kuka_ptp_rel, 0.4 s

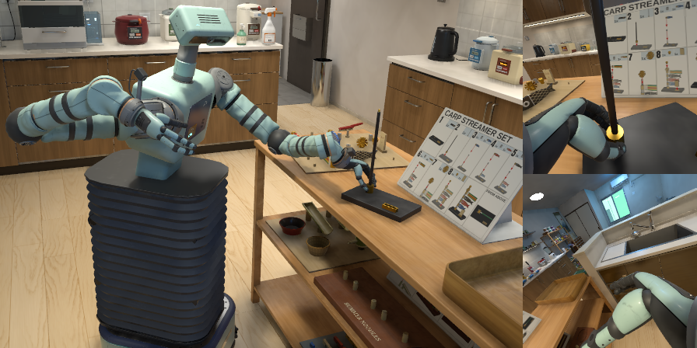R joints -65 53 100 131 128 -56 99, 296 -480 342, 72 57 -39, 53 -82 -21, 81, tips 13 -10 103, 18 89 104, 3 90 105. L joints 62 15 -33 81 30 -115 156, 676 85 40, 55 -25 -80, -41 -91 0, 23, tips 12 -21 105, 20 -56 105, 6 -57 106. Torso joints 166. Base. Camera 747 -1523 732, -24 89 -39, 96 27 3

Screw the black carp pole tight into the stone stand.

R: PTP_REL {A1 0.05, A2 0.05, A3 -0.26, A4 0.01, A5 -0.20, A6 0.10, A7 -0.04}
L: PTP_REL {A1 -3.12, A2 10.28, A3 -1.69, A4 7.71, A5 5.25, A6 20.51, A7 -22.86}
L: GRIP(5.6)
L: SET_thumb({thumb_x 0.3, thumb_y -9.2, thumb_z -2.7})
L: SET_index({index_x -0.7, index_y 3.6, index_z -1.7})
L: SET_middle({middle_x -0.8, middle_y 3.2, middle_z -1.0})
SET_base({forward 0.0, left 0.0, turn_left 0.05})
